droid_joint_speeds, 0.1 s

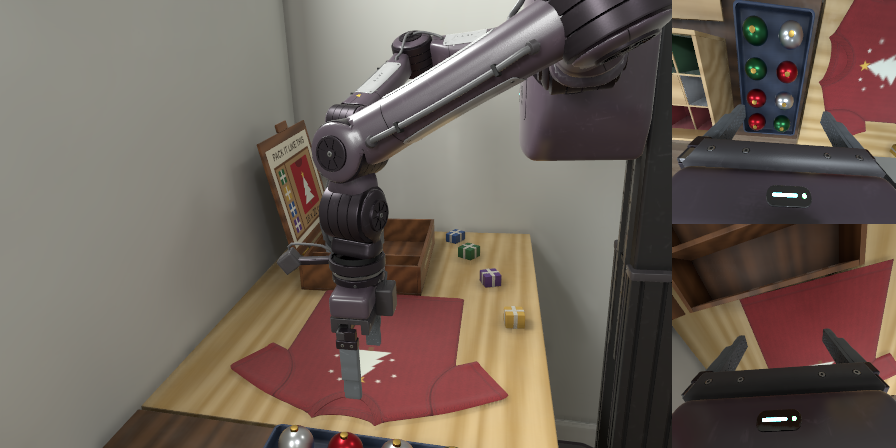R joints 89 13 -113 83 -65 2 80, 483 -24 142, 1 2 -100, -99 16 0, 110. L joints -4 104 -22 110 -61 4 109, 344 471 192, 0 0 -100, 0 -100 0, 110. Torso joints 810. Base. Camera 184 1066 604, 28 -90 -33, -96 -27 -8

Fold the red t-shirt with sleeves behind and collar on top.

[-0.06, 0.02, -0.09, -0.03, 0.11, -0.04, -0.04, 0.00, -0.15, -0.16, 0.08, -0.08, 0.01, -0.14, -0.06, 0.00, 0.057, 0.000, 0.000, 0.00]
